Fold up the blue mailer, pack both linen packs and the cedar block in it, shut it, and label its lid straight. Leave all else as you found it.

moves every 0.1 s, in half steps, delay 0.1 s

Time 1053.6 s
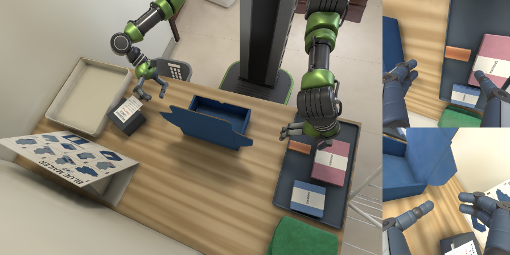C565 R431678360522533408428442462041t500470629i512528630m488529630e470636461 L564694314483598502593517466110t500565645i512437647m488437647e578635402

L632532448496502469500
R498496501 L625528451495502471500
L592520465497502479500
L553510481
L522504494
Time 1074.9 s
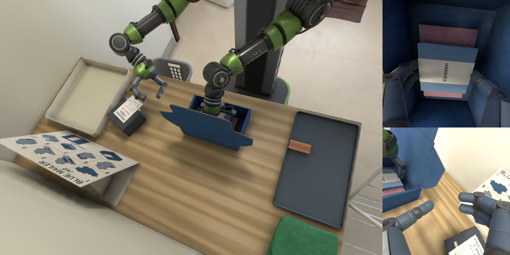C565 R430677360520531407423446466041t500470629i512528630m488529630e475638456 L487711347500600500462500408094t500555645i512443647m488443646e567638405

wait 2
L503502501t500491501i500507501m500508501
L501496502t500500501i500500501m500500501
L501464502t500501500i500499500m500499500
L501426502t500502500i500498500m500498500
L502402504t500503500i500496500m500497500
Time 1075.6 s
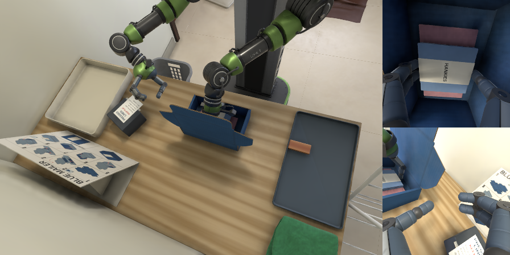C565 R430677360520531407423446466041t500470629i512528630m488529630e475638456 L487709347500600500462500408098t500557645i512442647m488442647e567638405

L512400506500496500500t500507500i500495500m500495500
L548414508502476499500t500505500i500497500m500497500
L589430506506454499500i500500499m500499500
L623452492506434499500m500501500
L642474476505424497500i500501500
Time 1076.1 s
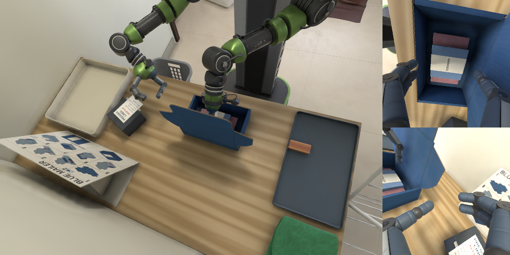C565 R430677360520531407423446466041t500470629i512528630m488529630e475638456 L492693348500600501471501404108t500563645i512438647m488438647e572638408

L644494458505418496500
L642510445502416495500
L640520435500414496500
L639524434500414496500
L640526431498414496500
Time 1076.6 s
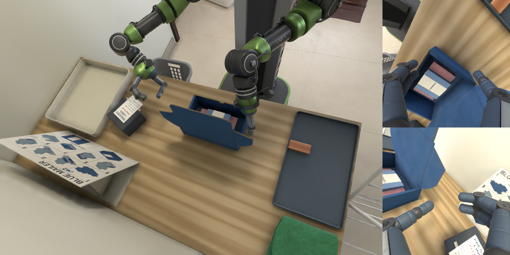C565 R430677360520531407423446466041t500470629i512528630m488529630e475638456 L519691340500600504523504403107t500563645i512439647m488439647e579638412

L640528431497414495500
L639528429496414495500
L639528429494414496500
L640526431494414496500
L633524434494418496500
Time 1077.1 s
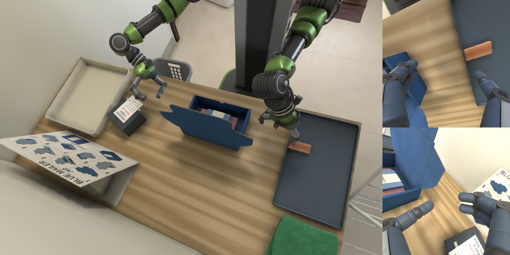C565 R430677360520531407423446466041t500470629i512528630m488529630e475638456 L548697325499600503577502436107t500563645i512439647m488439647e576638410

L599518452494440496500
L560510471
hold
hold
hold
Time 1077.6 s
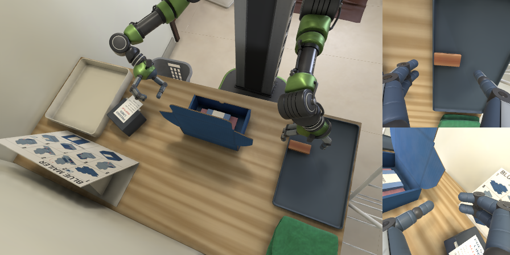C565 R430677360520531407423446466041t500470629i512528630m488529630e475638456 L562700318500600500593500463107t500563645i512439647m488439647e575638406

hold
L497502493495472509500t500495500i500503500m500504500
L493504486492444520500t500487500i500511500m500512500
L490506478489420528500i500511500m500512500
L489506477487412528500t500488500i500511500m500512500
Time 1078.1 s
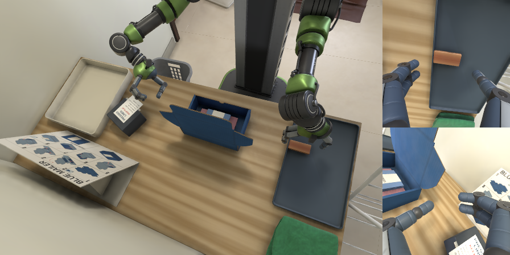C565 R430677360520531407423446466041t500470629i512528630m488529630e475638456 L562700317497600498596503473097t500557645i512443647m488443647e575638404

L488506475487410528500t500488494i500511497m500512495
L488506475487408528500t500488490i500511493m500512491
L486506476489408528500t500488485i500513487m500513485
L486506476491408527500t500496498i500502499m500501500
L486506476492410526500t500495499i500504498m500503499
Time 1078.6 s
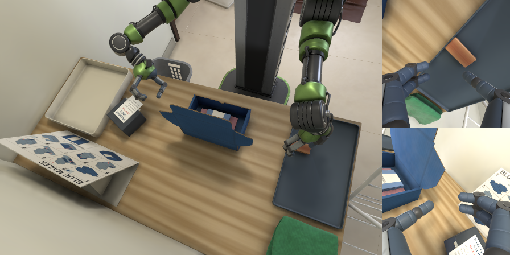C565 R430677360520531407423446466041t500470629i512528630m488529630e475638456 L559701311483597482592522531056t500537636i512463640m488465637e574638399

L486506476494410525500t500498497i500503495m500501497
L486506476496408524500t500496497i500504498m500504497
L486504476500412522500t500493497i500504499m500505498
L490504485503434516500t500502500i500499499m500498500
Lt500499499i500501498m500501499
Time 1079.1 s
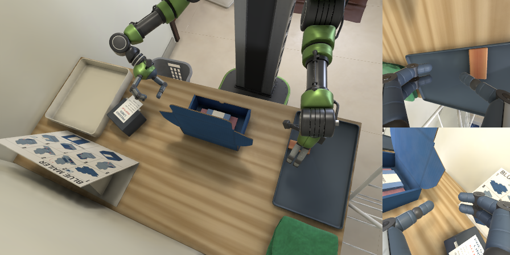C565 R430677360520531407423446466041t500470629i512528630m488529630e475638456 L556703306483593467553537576046t500531632i512467637m488468635e573637395

Lt500503498i500499496m500499496
Lt500500499i500499500m500500499
L501498502t500495497i500503499m500503499
Lt500500499i500500499m500500499
Lt500503500i500500497m500499498 B499500501
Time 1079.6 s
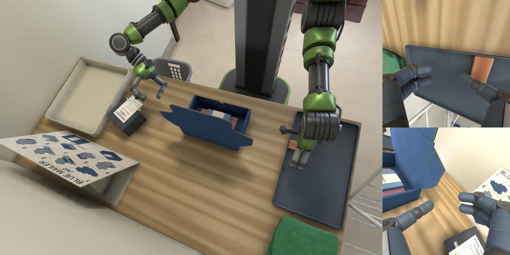C565 R430677360520531407423446466041t500470629i512528630m488529630e475638456 L555703304485593466538537585043t500529630i512469634m488469633e573637393

Lt500504500 B491497505
B477493512
B467489517
B467489517
B478493512
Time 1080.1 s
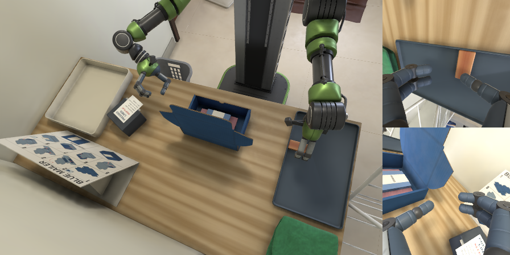C565 R435677366523531408424446463041t500470629i512528630m488529630e476638463 L562703315486593466535537586048t500533629i512468631m488468631e576637403

hold
hold
L499512481502500499500
hold
hold
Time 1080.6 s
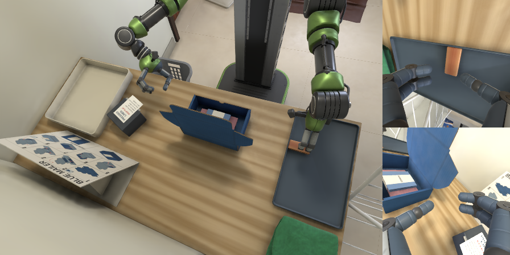C565 R436678367524531408425446462041t500470629i512528630m488529630e476638467 L564704318487593466534537587048t500533629i512468631m488468631e578637408

hold
hold
hold
L498502494
hold
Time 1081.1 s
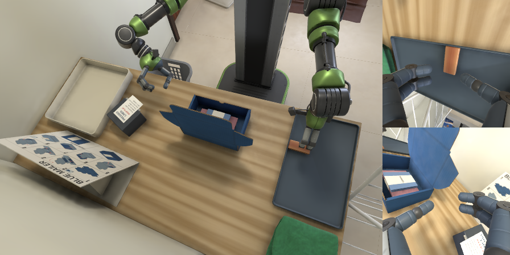C565 R437677369524531408425446462041t500470629i512528630m488529630e476638467 L565703320487593465534538586048t500533629i512468631m488468631e578637409

hold
hold
hold
L500518500513500495500
L496540495527500491500
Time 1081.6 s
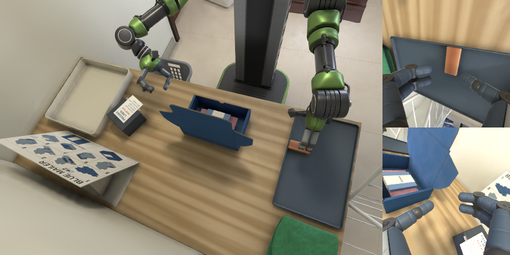C565 R437677369524531408425446462041t500470629i512528630m488529630e476638467 L565703319487593465534537586048t500533629i512468631m488468631e578637409

L494554490536500487500
L495556489538500486500
L496550491533500486500
R501498502 L498542494530500488500
L499534498524500490500
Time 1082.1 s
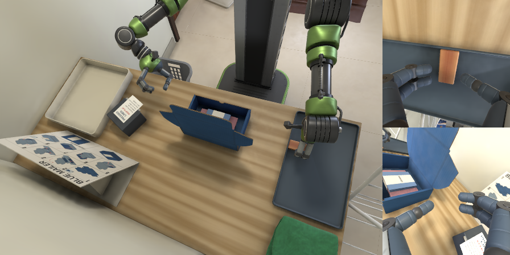C565 R437677368524531408425446462041t500470629i512528630m488529630e476638467 L564714318495599486536515592048t500533629i512468631m488468631e575632393

L500526500520500492500
L500518500
hold
L501502502
hold
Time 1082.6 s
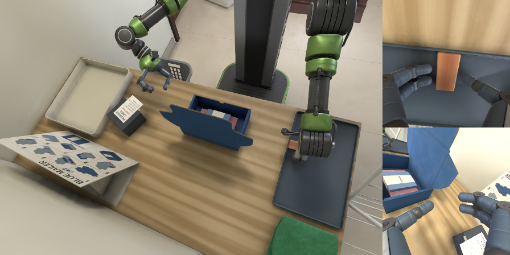C565 R437677368524531408425446462041t500470629i512528630m488529630e476638467 L564718318499600497536503593048t500533629i512468631m488468631e572626380

hold
hold
L501500502t500496500i500504500m500504500
L500502500t500495500i500505500m500505500
L500504500502500499500t500495500m500505500
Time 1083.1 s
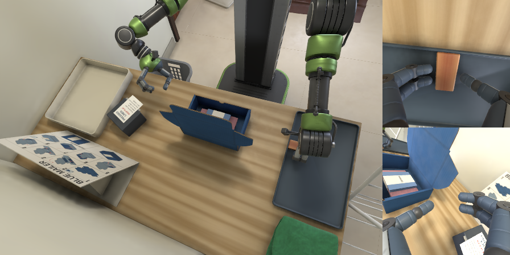C565 R437677369524531408425446462041t500470629i512528630m488529630e476638467 L564718318499600497536503593044t500531629i512470631m488470631e572626380

Lt500495500i500506500m500505500
L501502502t500495500i500506500m500505500
Lt500495500i500506500m500505500
Lt500499500i500501499m500501500
Lt500496498i500503498m500502498
Lt500493496i500506497m500505497
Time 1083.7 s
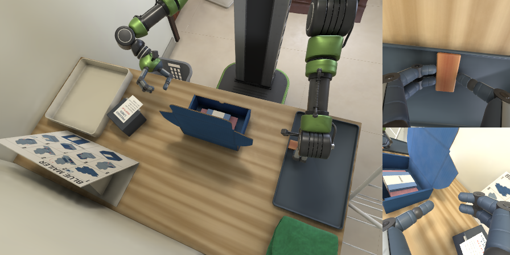C565 R437677369524531408425446462041t500470629i512528630m488529630e476638467 L564719318500600498536502593033t500525630i512476631m488475631e572625379

Lt500490495i500508497m500508497
L501492502496500502500
L503482503491500504500i500508497
L504468505482500508500
L506456508474500511500
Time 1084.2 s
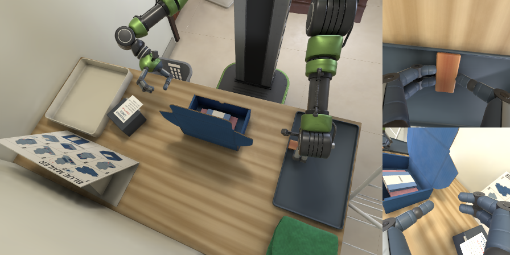C565 R437677368524531408425446462041t500470629i512528630m488529630e476638467 L564718318499600497536503593031t500524628i512476630m488476630e572626381

L505446513467500514500
L505438517461500516500
L505432522458500518500
L505432522457500516500
L503446518466500512500
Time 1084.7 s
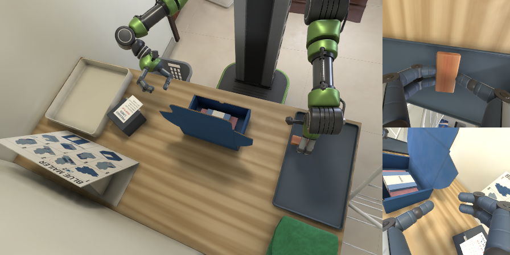C565 R437677369524531408425446462041t500470629i512528630m488529630e476638467 L564708319490596476535526590031t500524628i512476630m488476630e577635401

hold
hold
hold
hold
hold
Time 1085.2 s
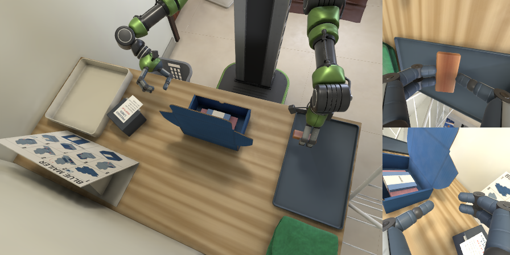C565 R437677368524531408425446462041t500470629i512528630m488529630e476638467 L565702321485591462533541585031t500524628i512476630m488476630e579637412

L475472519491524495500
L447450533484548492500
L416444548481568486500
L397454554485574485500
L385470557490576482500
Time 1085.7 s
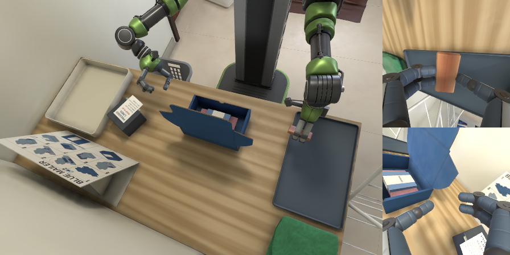C565 R437677368524531408425446462041t500470629i512528630m488529630e476638467 L558696324481589459550544574031t500524628i512476630m488476630e579638418

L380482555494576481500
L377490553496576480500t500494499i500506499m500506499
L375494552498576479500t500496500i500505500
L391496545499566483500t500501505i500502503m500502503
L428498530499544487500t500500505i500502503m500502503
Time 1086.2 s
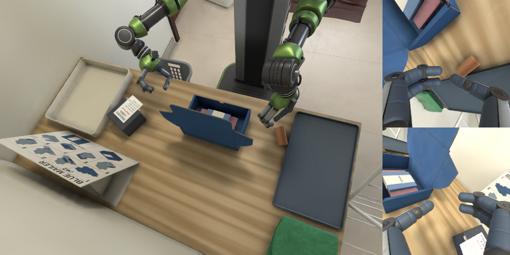C565 R436677368524531408425446462041t500470629i512528630m488529630e476638467 L535692335474591467585538537011t500514625i512486628m488485628e578638421

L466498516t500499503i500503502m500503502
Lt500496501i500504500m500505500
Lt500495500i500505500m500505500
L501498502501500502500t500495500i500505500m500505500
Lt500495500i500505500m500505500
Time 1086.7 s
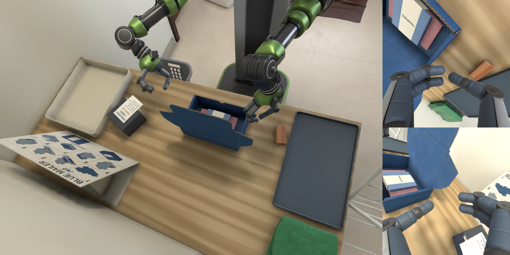C565 R436677369524531408425446462041t500470629i512528630m488529630e476638467 L526692338473592472592533520004t500511629i512490630m488489631e576638420

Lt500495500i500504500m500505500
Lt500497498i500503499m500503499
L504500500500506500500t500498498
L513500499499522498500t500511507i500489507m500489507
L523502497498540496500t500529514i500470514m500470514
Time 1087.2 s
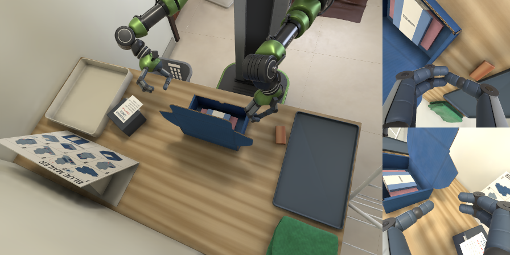C565 R436677369524531408425446462041t500470629i512528630m488529630e476638467 L525692338473592472592533519000t500506628i512495630m488495630e576638420

L529502497498552494500t500541515i500461514m500461514
L532504498499558492500t500532508i500470507m500470507
L532504498499560492500t500521503i500479503m500479503
L533502497498560490500
L533502495498560490500
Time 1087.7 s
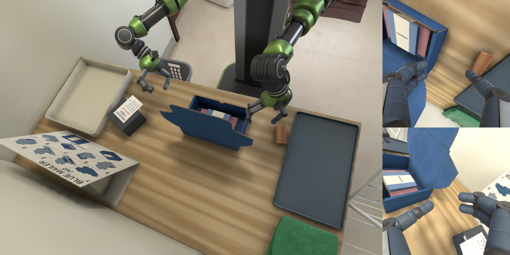C565 R437677369524531408425446462041t500470629i512528630m488529630e476638467 L530693338468593481595530489077t500548645i512454646m488454646e578638423

L533504495498560490500
L531506496497560488500
L531506496495560489500
L530506494495560489500
L528508495495560489500
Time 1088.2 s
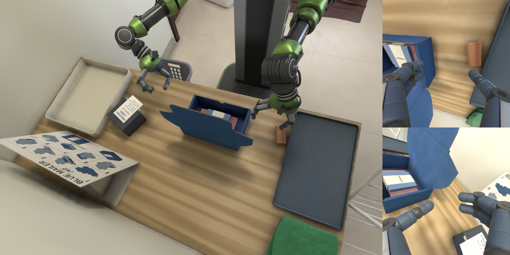C565 R436677369524531408425446462041t500470629i512528630m488529630e476638467 L536694337470595494582523448086t500552645i512449647m488449647e580638425

L527510493495560487500
L527512493495560487500
L527514491495560487500
L524516490495560487500
L522516491494558485500
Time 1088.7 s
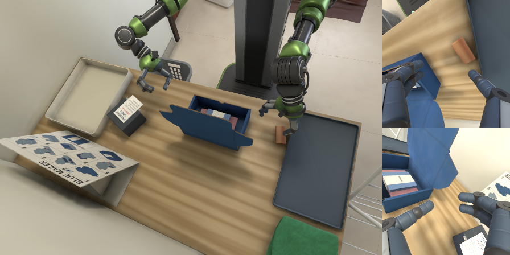C565 R437677369524531408425446462041t500470629i512528630m488529630e476638467 L541696336476597502559516421086t500552645i512449647m488449647e581638427

L521516489492558486500
L520518490492558486500
L520518490492558486500
L520520490491558484500
L519518488489558483500
